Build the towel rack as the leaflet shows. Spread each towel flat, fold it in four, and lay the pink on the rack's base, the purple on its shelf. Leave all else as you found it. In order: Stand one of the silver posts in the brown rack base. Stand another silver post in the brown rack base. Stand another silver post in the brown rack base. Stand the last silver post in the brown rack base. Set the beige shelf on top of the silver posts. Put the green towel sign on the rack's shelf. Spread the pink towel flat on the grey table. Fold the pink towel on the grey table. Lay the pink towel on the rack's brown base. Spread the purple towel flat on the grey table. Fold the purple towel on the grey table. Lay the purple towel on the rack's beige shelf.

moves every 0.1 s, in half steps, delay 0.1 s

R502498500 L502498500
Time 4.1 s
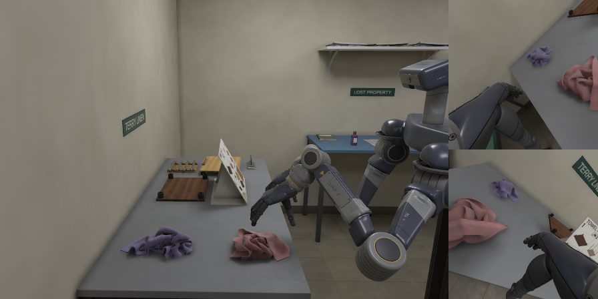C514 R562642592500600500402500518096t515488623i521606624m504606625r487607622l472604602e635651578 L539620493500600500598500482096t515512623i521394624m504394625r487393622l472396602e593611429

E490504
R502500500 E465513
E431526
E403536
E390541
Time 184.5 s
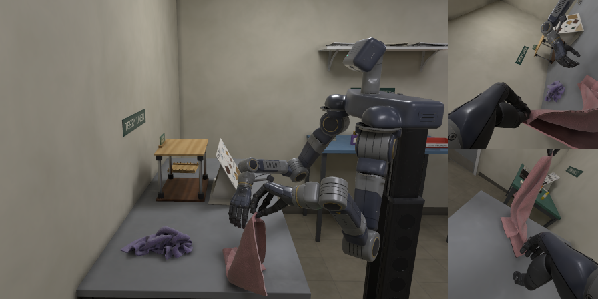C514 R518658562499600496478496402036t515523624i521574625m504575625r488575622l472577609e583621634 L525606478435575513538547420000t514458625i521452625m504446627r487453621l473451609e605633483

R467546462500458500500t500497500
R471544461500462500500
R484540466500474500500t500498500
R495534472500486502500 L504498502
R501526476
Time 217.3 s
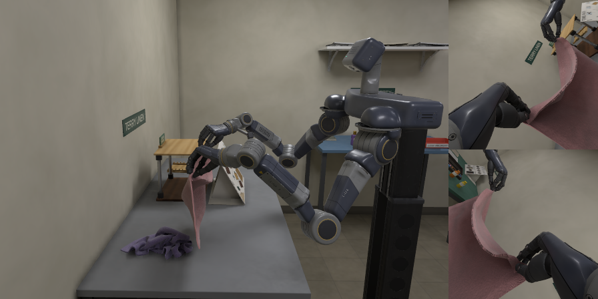C514 R478589603436576484454446430002t516536624i522553626m505552626r487548622l472549609e580610649 L477588515437575518543554428000t514458625i521452625m504446627r487453621l473451609e572617478

L504498500
hold
L502498500
Le494502517
R502498500 Le490504533
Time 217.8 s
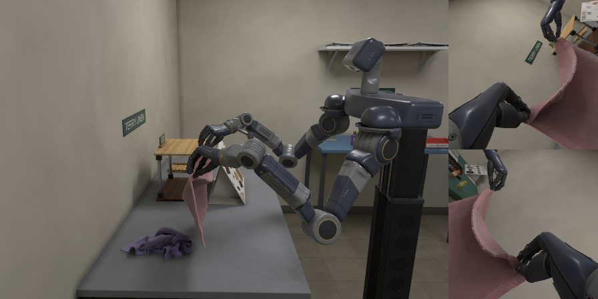C514 R479589603436576484454446430002t516536624i522553626m505552626r487548622l472549609e580610649 L477588515437575518543554428000t514458625i521452625m504446627r487453621l473451609e572618480

Le490504537
Le490504537
R500510500 L500510500500500498500
R496528500502500498500 L496530498e506508517
R500544500502500496500 L498544496500500498500
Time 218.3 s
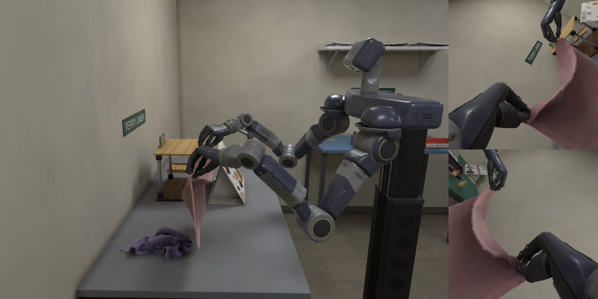C514 R478590604436575484454446430002t516536624i522553626m505552626r487548622l472549609e580611649 L477589515437576518544554428000t514458625i521452625m504446627r487453621l473451609e570619487

R508550499e520518496 L508550497498500496500
R522550499502500496500e530524494 L522550497498500496500
R538550501502500496500e537532489 L538552497500500496500
R551554502501500494500 L550554496499500494500
R555556501501500494500 L556554495497500494500
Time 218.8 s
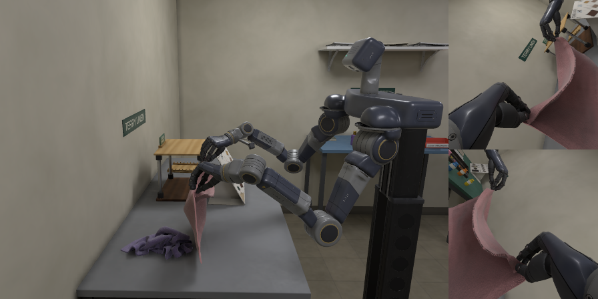C514 R482604604439578485451449429002t516536625i522553626m505552626r487548622l472549609e587617647 L480603515440578518545552427000t514458625i521452625m504446627r487453621l473451609e579625490

R556556499501500494500 L556556497497500494500
R558556499503500492500 L558558497497500492500
R563556500503498492500 L562556495497500492500
R564556500503498492500 L564556496499500490500
R566556500503500490500 L566558498499500490500
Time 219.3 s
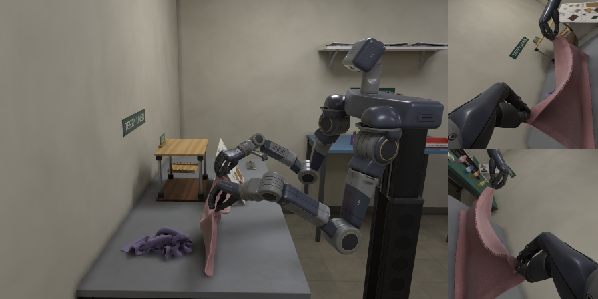C514 R498620604445582486448453428002t516536625i522553626m505552626r487548622l472549609e604628638 L496619513445582516548547426000t514458625i521452625m504446627r487453621l473451609e596633494

R566558500503500490500 L566558496497500490500
R566558500503500490500 L566556496497500490500
R566556500503500490500 L566556496497500490500
R566556500503500490500 L566558496497500490500
R566556500503500490500 L564558496497500490500
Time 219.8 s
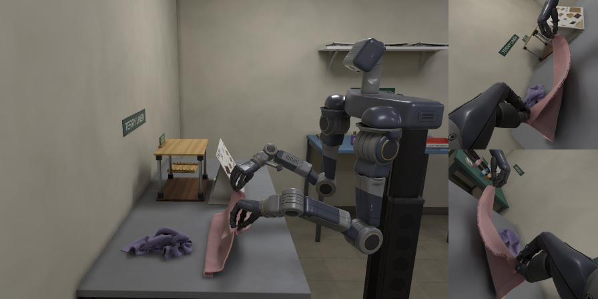C514 R516636604452587488444459428002t516536625i522553626m505552626r487548622l472549609e620636617 L515636513452587514553541425000t514458625i521452625m504446627r487453621l473451609e615637501

R567558502503498490500 L564558496497500490500
R567558502503498488500 L566558496497500490500
R567558502503500488500e505476405 L566556496497500490500
R567558502505500489500 L566556498497500490500
R564556500505500489500 L564556496499500490500
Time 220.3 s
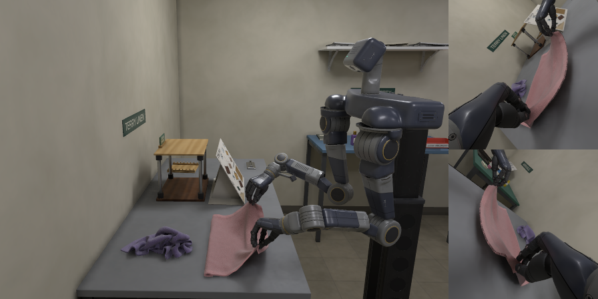C514 R537654604461592490441467427002t516535625i522553626m505552626r487548622l472549609e625631581 L535654511461591511556533424000t514458625i521452625m504446627r487453621l473451609e637633511

R563552500503500490500 L562552497499502490500
R557546503501500490500 L554544497497502490500
R549536502501498490500 L546534498497500490500
R541526503503498492500e500490480 L540528497497500492500
R537522504503500492500e498490480 L536522496497500492500
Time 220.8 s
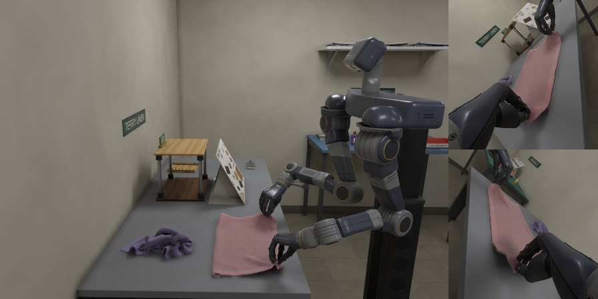C514 R552667605469595492439474426002t516535625i522552626m505552626r487547622l472549609e626627571 L550666510469595509559526423000t514458625i521452625m504446627r487453621l473451609e647628517

R533520504503500492500 L534518496499500492500e522490501
R531518502501500494500 L532518496499500494500e527488491
R527514503501500494500 L528514499498500496500e523490491
R520510502 L520510498498500496500e514494498
R512504501 L512506499
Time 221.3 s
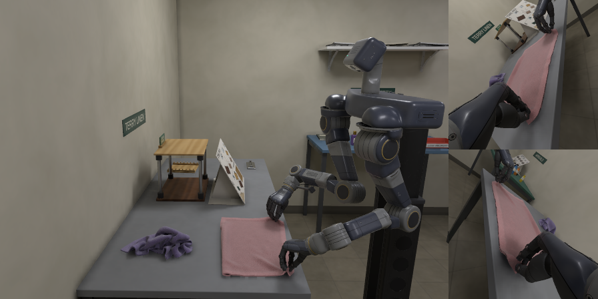C514 R560672606475597494437478425002t516535625i522552626m505552626r487547622l472549609e626625568 L558671510474596508560522423000t514458625i521452625m504446627r487453621l473451609e652626516

R504500500500500498500
hold
R500500502
hold
R502500500
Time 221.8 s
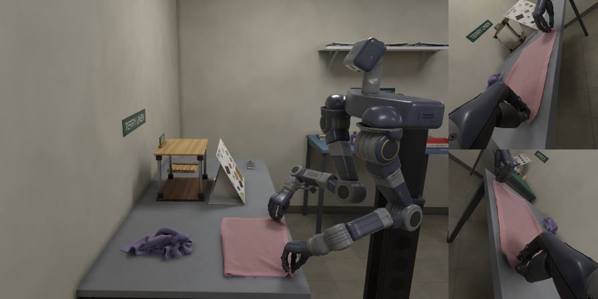C514 R561672606476597494437480425002t516535625i522552626m505552626r487547622l472549609e627625568 L559672509475597507560521423000t514458625i521452625m504446627r487453621l473451609e653626517

hold
L500500502
hold
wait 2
R498490500 L498490500
R494478501 L494478501
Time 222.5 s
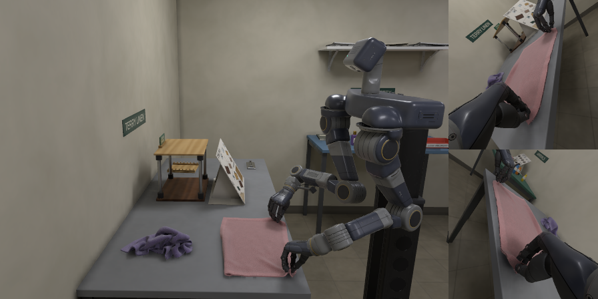C514 R561672606476597494437479425002t516535625i522552626m505552626r487547622l472549609e627625567 L559672509475597507560521423000t514458625i521452625m504446627r487453621l473451609e653626516

R488464499 L488464501
R484452500 L484454502
R480446500500500502500 L480446500
R476442501e492512521 L474440501
R466438500498500504500 L464436502502500502500
